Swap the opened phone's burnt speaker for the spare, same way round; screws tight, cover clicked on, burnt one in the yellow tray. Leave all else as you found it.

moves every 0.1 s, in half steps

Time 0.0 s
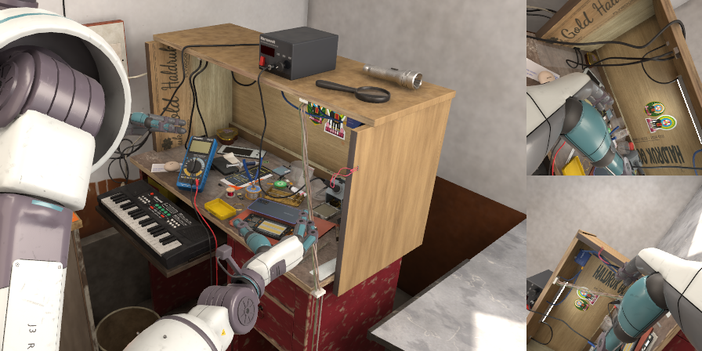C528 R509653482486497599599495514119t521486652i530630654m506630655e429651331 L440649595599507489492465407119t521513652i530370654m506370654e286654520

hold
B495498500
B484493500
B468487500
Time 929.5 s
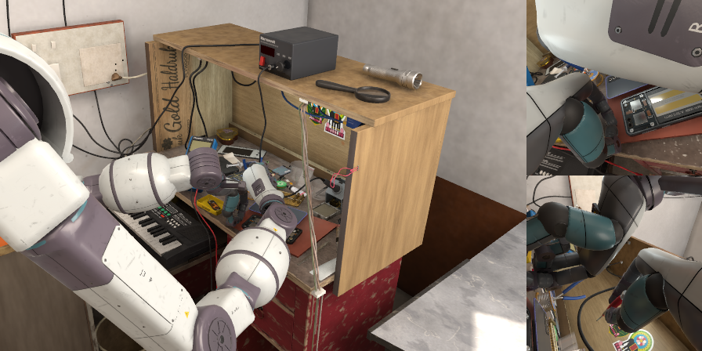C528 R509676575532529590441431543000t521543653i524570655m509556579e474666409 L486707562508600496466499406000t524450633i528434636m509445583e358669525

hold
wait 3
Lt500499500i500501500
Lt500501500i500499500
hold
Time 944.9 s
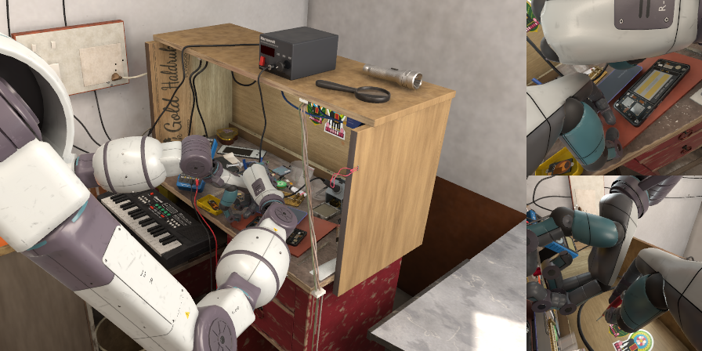C528 R509676575532529590441431543000t521543653i524570655m509556579e474666409 L488705562505600494419500442000t524456634i527428635m508446593e349659543

L488500503499542498500e473464543
L488498503497540499500
L491500501497526499500
hold
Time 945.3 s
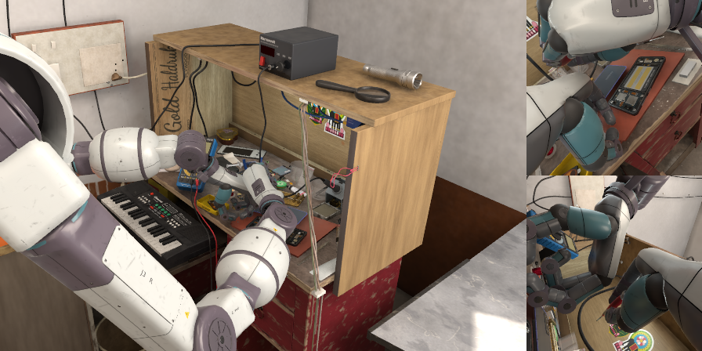C528 R509676575532529590441431543000t521543653i524570655m509556579e474666409 L486705563503600493407501464000t524456634i527428635m508446593e345652550

L500500500
hold
hold
hold
L499502498
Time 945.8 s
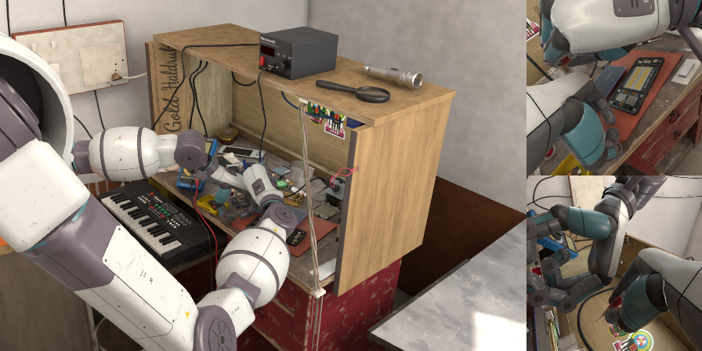C528 R509676575532529590441431543000t521543653i524570655m509556579e474666409 L486705563504600492406501465000t524456634i527428635m508446593e345652550

L499504498
hold
hold
hold
L502502499
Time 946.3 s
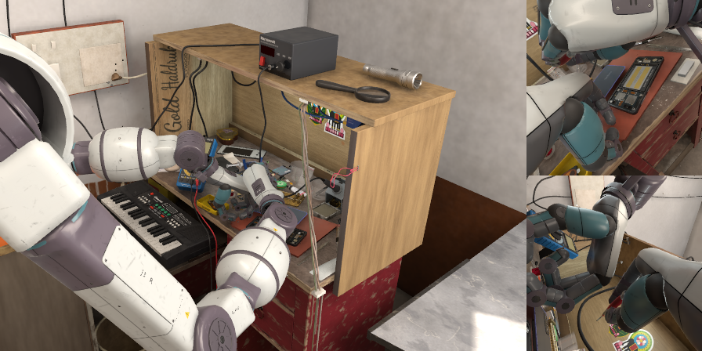C528 R509676575532529590441431543000t521543653i524570655m509556579e474666409 L486706562504600492406501465000t524456634i527428635m508446593e345652550

L502504499
L500506500
L500506500
L499506498
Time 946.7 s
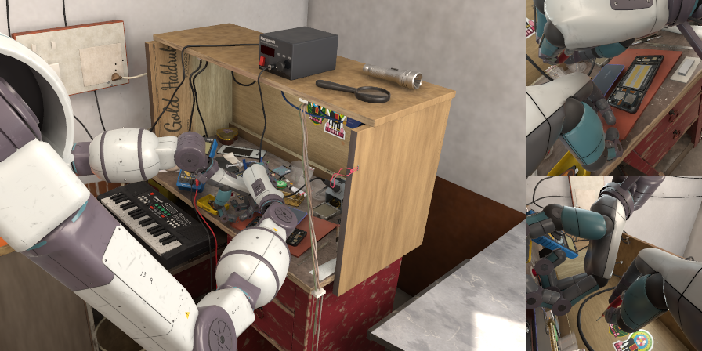C528 R509676575532529590441431543000t521543653i524570655m509556579e474666409 L486707562504600492406501465000t524456634i527428635m508446593e345653550

hold
L500502500
L500502500
L500504500
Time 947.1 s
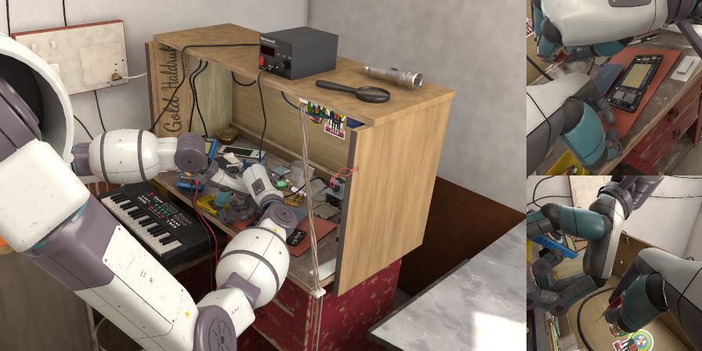C528 R509676575532529590441431543000t521543653i524570655m509556579e474666409 L486707562504600492406501465000t524456634i527428635m508446593e345653550

hold
L500500500t501500500
hold
hold
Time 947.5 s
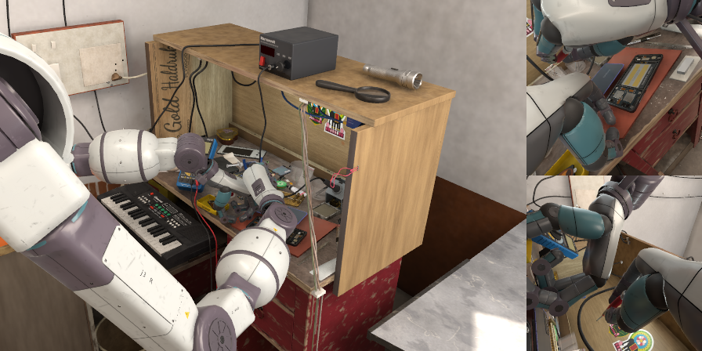C528 R509676575532529590441431543000t521543653i524570655m509556579e474666409 L486708562504600492406501465000t524455633i527428635m508446593e345653549

hold
hold
hold
hold
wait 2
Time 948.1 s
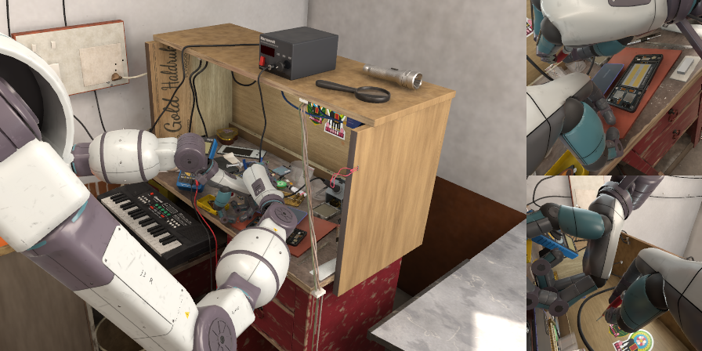C528 R509676575532529590441431543000t521543653i524570655m509556579e474666409 L486708562504600492406501465000t524455633i527428635m508446593e345653549

L500502500
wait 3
Lt500497500i500503500
Lt500495500i501504500
Li501504500
Lt500496500i501504500
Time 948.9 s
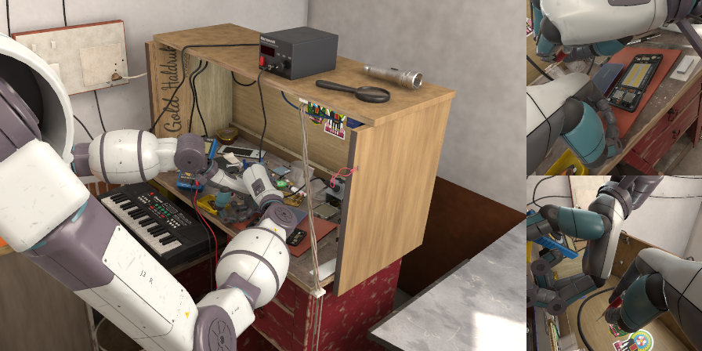C528 R509676575532529590441431543000t521543653i524570655m509556579e474666409 L486708562504600492406501465000t524452633i528431635m508446593e345653549

Lt500501500i500501500
Lt500498499i500502499m500500497
Li500503499m500501496
Lm500500496
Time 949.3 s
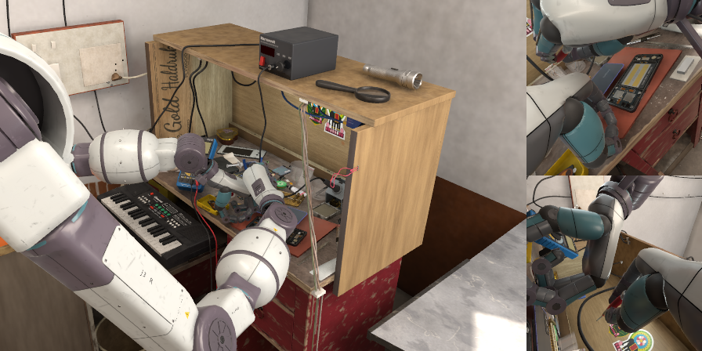C528 R509676575532529590441431543000t521543653i524570655m509556579e474666409 L486708562504600492406501465000t524451633i528434635m508446590e345653549

Li500502499m500500496
Lt500498499m500500496
Lm500500496
hold
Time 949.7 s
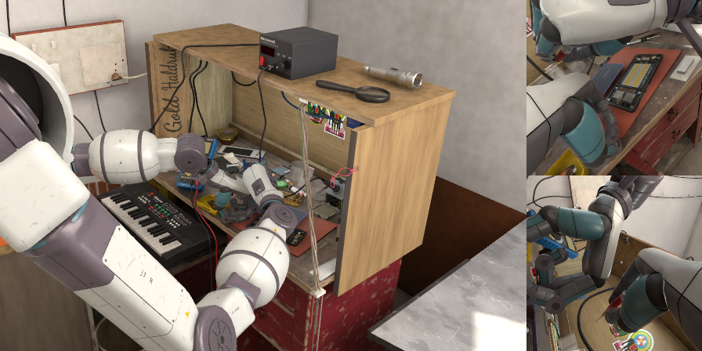C528 R509676575532529590441431543000t521543653i524570655m509556579e474666409 L486708562504600492406501465000t524450633i528434635m508446585e345653549

hold
Lm500499499
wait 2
L500498500
hold
L501496502
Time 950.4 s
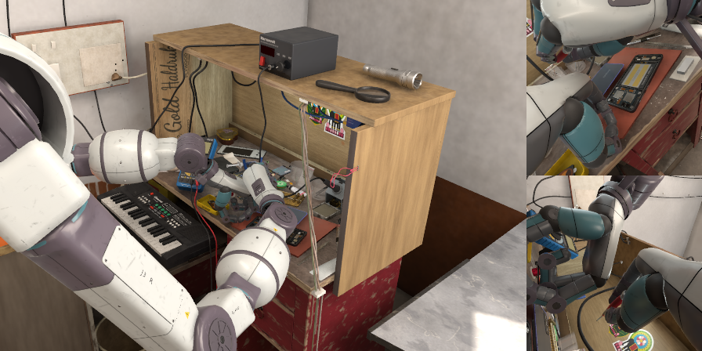C528 R509676575532529590441431543000t521543653i524570655m509556579e474666409 L486707562504600492406501465000t524450633i528434635m508445583e345653549

L500496500
hold
hold
hold
L500498500
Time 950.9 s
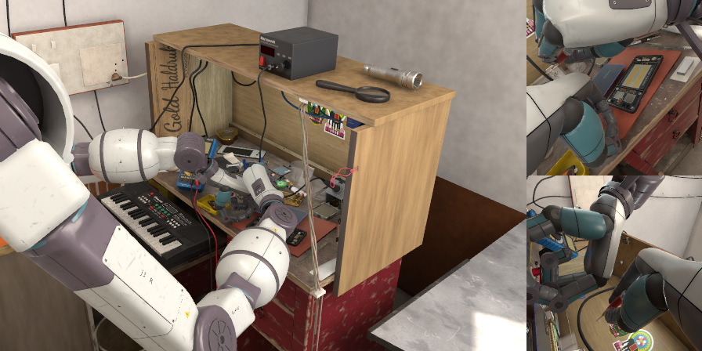C528 R509676575532529590441431543000t521543653i524570655m509556579e474666409 L486707562504600492406501465000t524450633i528434635m508445583e345653550

L500494500
L501490502
L500492500
L500492500
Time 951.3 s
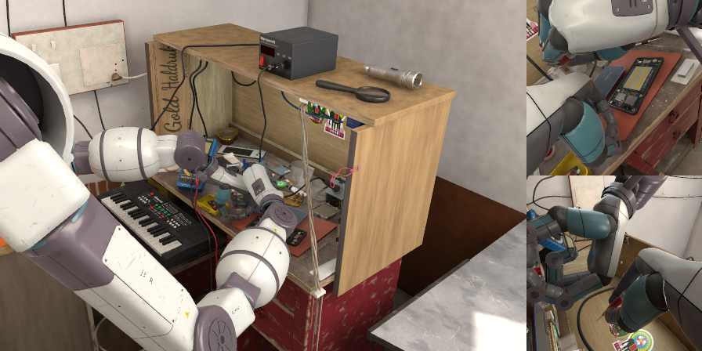C528 R509676575532529590441431543000t521543653i524570655m509556579e474666409 L486705562504600492406501465000t524450633i528434635m508445583e345652550

L500494500
L500494500
hold
L500500500
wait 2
